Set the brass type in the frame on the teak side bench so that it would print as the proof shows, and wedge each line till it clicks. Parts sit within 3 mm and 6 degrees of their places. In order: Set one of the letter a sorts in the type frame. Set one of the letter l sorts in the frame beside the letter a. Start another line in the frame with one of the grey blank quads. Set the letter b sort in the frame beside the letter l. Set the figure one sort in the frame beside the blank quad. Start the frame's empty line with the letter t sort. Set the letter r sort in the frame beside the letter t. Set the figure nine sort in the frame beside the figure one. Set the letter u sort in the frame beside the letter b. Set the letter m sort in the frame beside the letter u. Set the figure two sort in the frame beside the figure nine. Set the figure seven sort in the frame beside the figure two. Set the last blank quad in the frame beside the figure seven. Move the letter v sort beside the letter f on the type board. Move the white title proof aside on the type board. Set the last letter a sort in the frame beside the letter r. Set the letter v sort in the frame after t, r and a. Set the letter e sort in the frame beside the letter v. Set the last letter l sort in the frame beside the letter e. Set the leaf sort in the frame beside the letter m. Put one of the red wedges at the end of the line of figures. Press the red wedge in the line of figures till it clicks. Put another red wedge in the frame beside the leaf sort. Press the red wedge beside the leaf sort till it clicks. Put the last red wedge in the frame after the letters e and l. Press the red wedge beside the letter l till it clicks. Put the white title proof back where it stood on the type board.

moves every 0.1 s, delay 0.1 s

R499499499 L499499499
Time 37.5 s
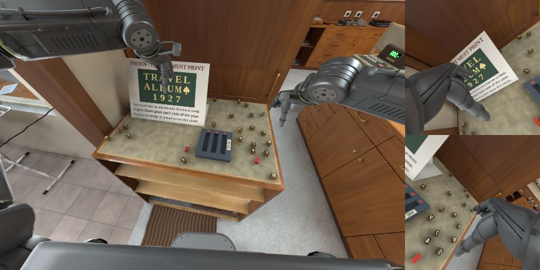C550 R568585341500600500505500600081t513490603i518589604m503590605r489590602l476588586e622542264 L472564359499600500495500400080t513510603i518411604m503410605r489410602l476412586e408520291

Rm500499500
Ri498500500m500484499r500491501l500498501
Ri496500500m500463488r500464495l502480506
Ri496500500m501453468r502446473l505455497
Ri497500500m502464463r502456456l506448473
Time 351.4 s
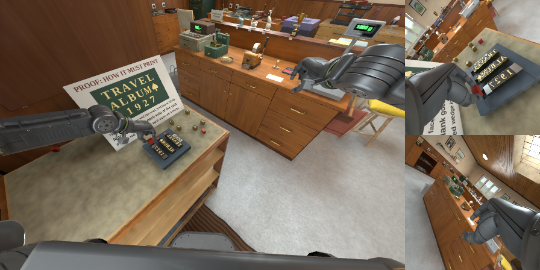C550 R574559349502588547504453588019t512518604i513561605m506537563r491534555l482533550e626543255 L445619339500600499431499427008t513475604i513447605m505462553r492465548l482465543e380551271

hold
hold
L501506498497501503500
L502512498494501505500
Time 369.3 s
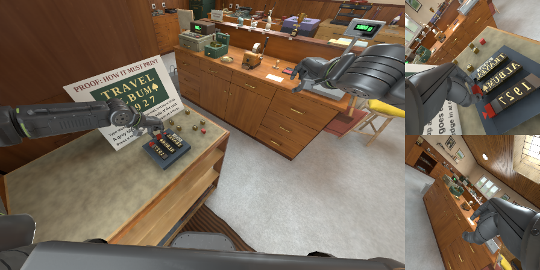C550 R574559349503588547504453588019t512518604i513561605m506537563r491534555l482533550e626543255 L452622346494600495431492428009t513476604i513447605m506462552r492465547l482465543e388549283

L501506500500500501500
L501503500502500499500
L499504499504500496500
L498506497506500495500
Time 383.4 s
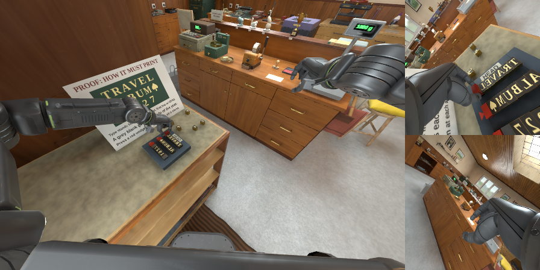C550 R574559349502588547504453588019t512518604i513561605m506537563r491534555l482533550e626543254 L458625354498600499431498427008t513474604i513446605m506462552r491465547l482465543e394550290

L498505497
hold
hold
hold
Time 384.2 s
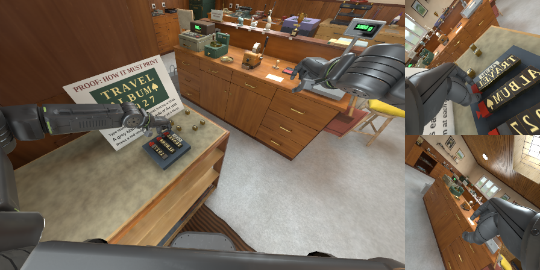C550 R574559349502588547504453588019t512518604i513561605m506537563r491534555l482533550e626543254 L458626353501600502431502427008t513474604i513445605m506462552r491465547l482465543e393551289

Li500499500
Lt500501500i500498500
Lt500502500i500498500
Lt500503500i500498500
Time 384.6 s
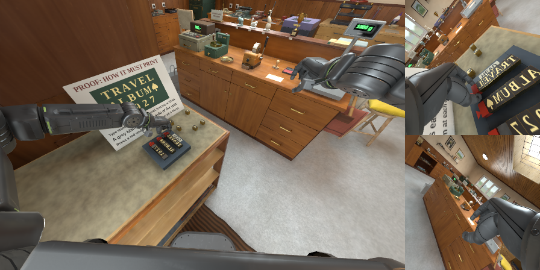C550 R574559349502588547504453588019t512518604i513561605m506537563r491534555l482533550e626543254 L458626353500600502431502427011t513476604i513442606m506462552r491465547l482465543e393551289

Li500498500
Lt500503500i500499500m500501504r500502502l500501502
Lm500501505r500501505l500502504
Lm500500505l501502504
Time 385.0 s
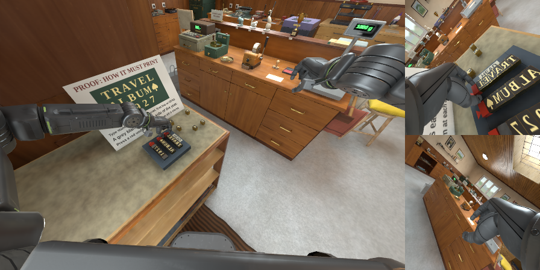C550 R574559349502588547504453588019t512518604i513561605m506537563r491534555l482533550e626543254 L458626353500600502431502427015t513479604i513441606m506463555r491466549l482466545e393551289

L501495499m500500505r500500503l500500502
L501488500m500500505r500500502l501501502
L501485500t500495500i500506500r500500504l500500503
hold
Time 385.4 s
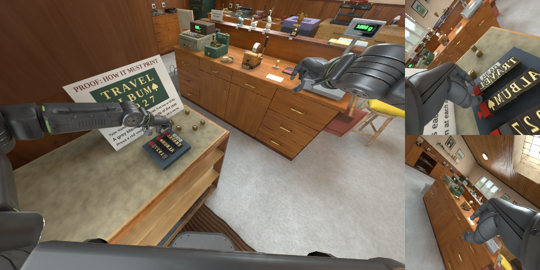C550 R574559349502588547504453588019t512518604i513561605m506537563r491534555l482533550e626543254 L458623354500600502431502427014t513479604i513442606m506463561r491466553l482468548e393550288

L501494499i500506500
Lt500496500i501507500
Lt500497500i501506500
Lt500497500
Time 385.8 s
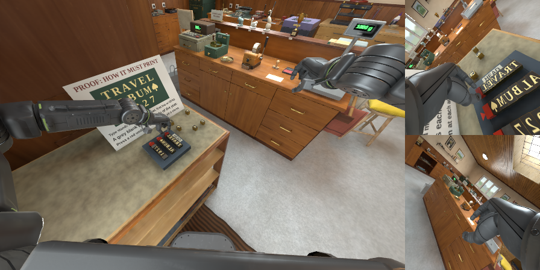C550 R574559349502588547504453588019t512518604i513561605m506537563r491534555l482533550e626543254 L459622354500600502431502427004t513474604i513450606m506463562r491466556l482467550e393550288

Lt500496500
Lt500496500
Lt500498500i500504499
Lt501491497i502511496m500501499r500500498l501500499
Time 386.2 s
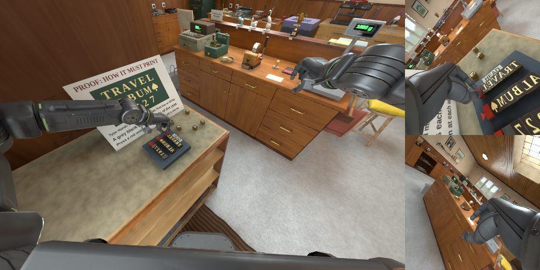C550 R574559349502588547504453588019t512518604i513561605m506537563r491534555l482533550e626543255 L459622354500600502431502427000t513470604i514453606m506463562r491466556l482467550e393550288

L499501499t500498499i500502499m500501501r501500500l501500500
L499505499t499500501i499496501
L499509499t499501501r500500501
L500512498e504501504
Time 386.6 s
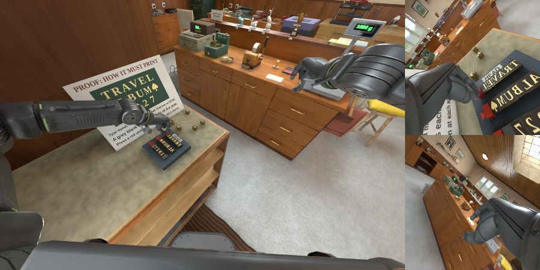C550 R574559349502588547504453588019t512518604i513561605m506537563r491534555l482533550e626543255 L458623354501600502431502427000t513468604i514454605m506464563r492466555l483467550e393550289

L500511498e504501504
hold
L499507499
L499501499
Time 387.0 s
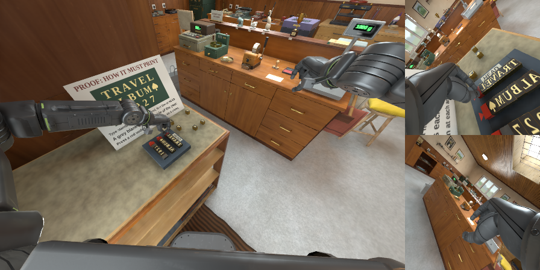C550 R574559349502588547504453588019t512518604i513561605m506537563r491534555l482533550e626543256 L459623355501600502431502427000t512468604i514454605m506464563r492466556l483467550e393549290

L499494499
L499486499
L500483498
L500486498
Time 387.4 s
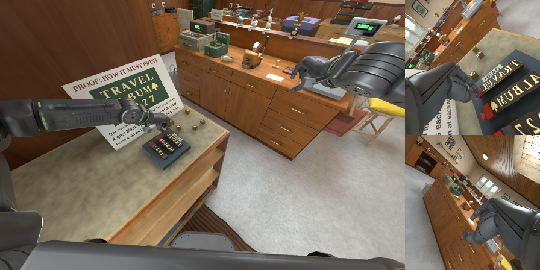C550 R574559349503588547504453588019t512518604i513561605m506537563r491534555l482533550e626542254 L459620354500600502431501427000t512468604i513453606m506464563r492466556l483467550e393548288

L500492498
hold
hold
hold
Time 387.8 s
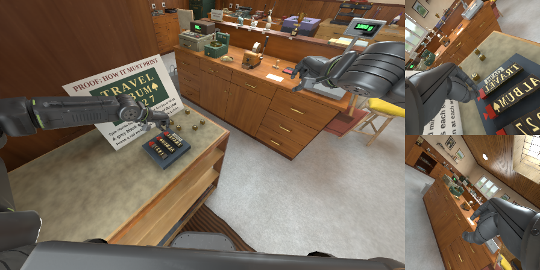C550 R574559349502588547504453588019t512518604i513561605m506537563r491534555l482533550e626542255 L459618354500600502431502427000t512468604i513453606m506464563r492466556l483467550e392547288

L498487498502496498500t501503500i500497500
L496473496505492497500t500509500i499492500
L491458496508487496500t500514500i499487500
L488449496510485495500
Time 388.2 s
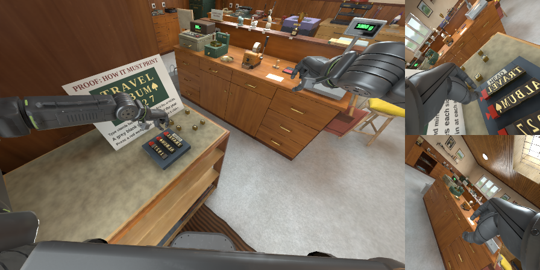C550 R574559349502588547504453588019t512518604i513561605m506537563r491534555l482533550e626542254 L457612353503600506437506423008t513476604i513446605m506464563r492466556l483467550e389546284

L485444497511483494500e481491472
L483442498511482494500e483492473
L482441500511482494500e485494475
L482441501512482494500e488493477
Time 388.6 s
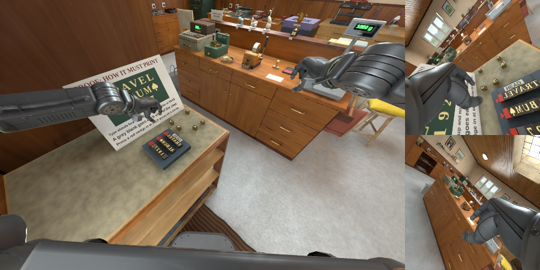C550 R574559349502588547504453588019t512518604i513561605m506537563r491534555l482533550e626543255 L452594354507598519454520414018t512482604i512439606m506464563r492466556l483467550e383544275

L482440501512482495500e490494480
L482440501512482495500
L482441501511481495500
L483444500511481495500
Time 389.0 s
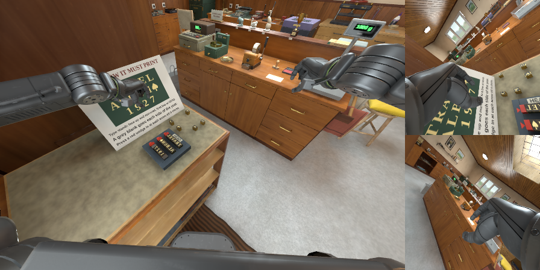C550 R574559349502588547504453588019t512518604i513561605m506537563r491534555l482533550e626543255 L447575355507594533473534410018t512483604i512439606m506464563r492466556l483467550e380542269

L485454498511481496500
L488465497511482497500
L492478497509487498500
hold
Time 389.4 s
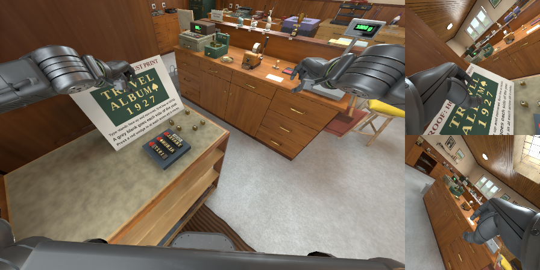C550 R574559349502588547504453588019t512518604i513561605m506537563r491534555l482533550e626543255 L442562355503589545493545411018t512483604i512439606m506464563r492466556l483467550e380541267

hold
hold
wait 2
Rt500497501i500504501m499500503r500500501
Rt500489502i501513502m499504519r500498510l500499503
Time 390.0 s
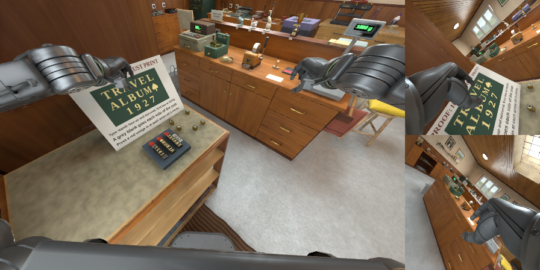C550 R574559349502588547504453588020t512517604i513562606m505536563r491534555l482533550e626543255 L442561355502588547495547412018t512483604i512439606m506464563r492466556l483467550e380541267

Rt500479501i503520501m498524537r499507532l501500521
Rt500476498i504521498m498544537r497535545l498520538
Ri504515497m498544523r498555535l493549533
Rm501531507r499544516l493551516
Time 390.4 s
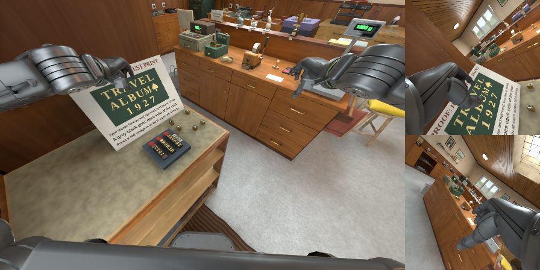C550 R574559349502588547504453588074t512493604i516586605m503574605r489562602l480550589e626543255 L442561355502588547495547412018t512483604i512439606m506464563r492466556l483467550e380541267

Rm501516500r500527501l497532500
Rr500511498l500513495
Rl500507496
Rl500505498
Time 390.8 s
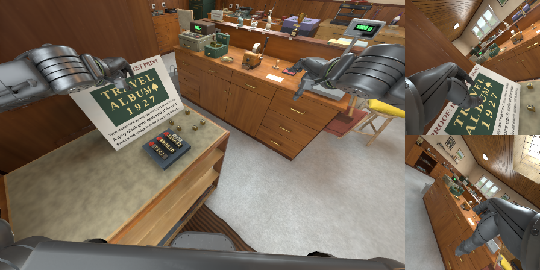C550 R574559349502588547504453588081t512490603i517589604m504589605r489589602l477585587e626543255 L442561355502588547495547412018t512483604i512439606m506464563r492466556l483467550e380541267

Rl500502500
hold
Rl500501500
hold
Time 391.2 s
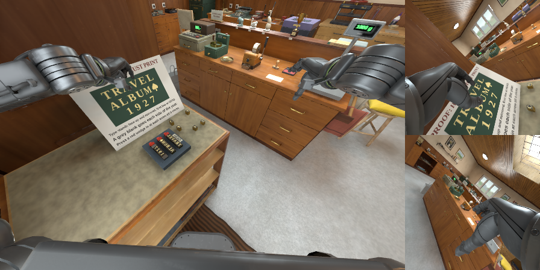C550 R574559349502588547504453588081t512490603i517589604m504590605r489590602l477586587e626543255 L442561355502588547495547412018t512483604i512439606m506464563r492466556l483467550e380541267

R502498499500501501500t500507501i500498501m500497500r500496500l500497502
R511493501497506503500t500513501i500492501m500491500r500491500l501492504
R522488505494511507500t500516501i500488501m500487500r500487500
R534487509492515510500t500513500i500490500m500487500r500487500l500492503
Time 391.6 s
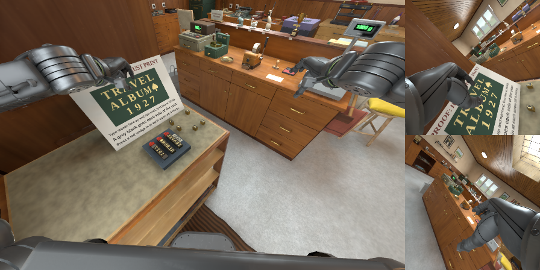C550 R577558349502590544510456589067t512501604i517581607m504581605r489582602l477581589e626542255 L442561355502588547495547412018t512483604i512439606m506464563r492466556l483467550e380541267

R542489512491517512500t500506500m500488500r500487500l500490502
R548492514491518513500t500506500i500494499m500495500r500494500l500491501
R550494515491517513500i500497499m500495500r500495500
R550496516491517513500t500503500i500496500m500496500
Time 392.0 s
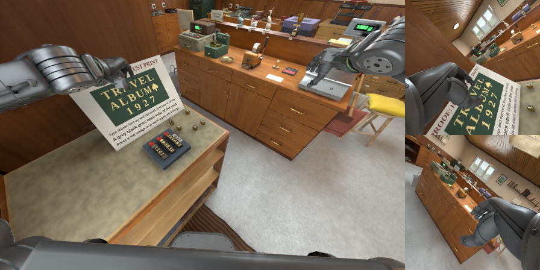C550 R591555354496594535532468589049t512510604i517572605m504571605r489570602l477570591e625541256 L442561355502588547495547412018t512483604i512439606m506464563r492466556l483467550e380541267

R546497515492515513500i501500500m499500500
R533499510495511509500t501506500i500497500m500499500
R518499505t501500500m500499500
R507499501499503501500t500503500
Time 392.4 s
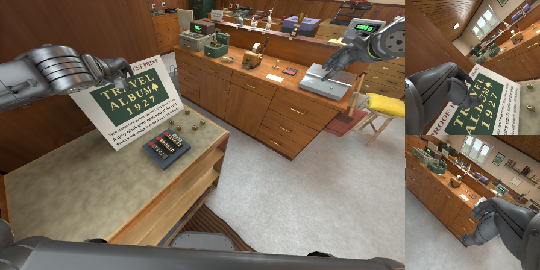C550 R602555357489595529547479586043t513514604i518569605m503569605r489569602l477570591e624541257 L442561355502588547495547412018t512483604i512439606m506464563r492466556l483467550e380541267

Rt500497500i500498500
hold
hold
B502499500
B506495500
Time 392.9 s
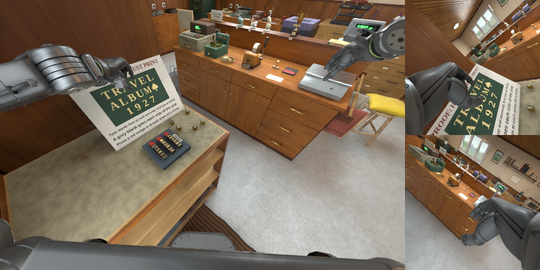C550 R603555358490595528548480585044t513511604i517568605m504568605r489569602l477570591e625541258 L442561355502588547495547412018t512483604i512439606m506464563r492466556l483467550e380541267

B513489500
B521482500
B529477500
B535472500
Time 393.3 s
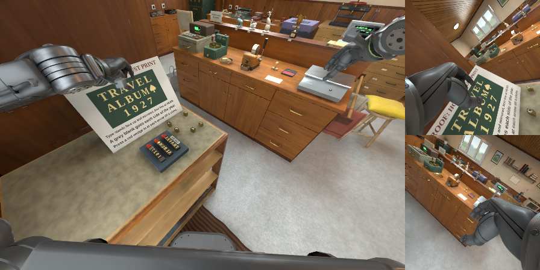C550 R603554358490595529548479585044t513511604i517568605m504568605r489569602l477570591e627541261 L442561356503588547495547412018t512483604i512439606m506464563r492466556l483467550e382541270

B540467501
B544463501
B548460500
B552458500
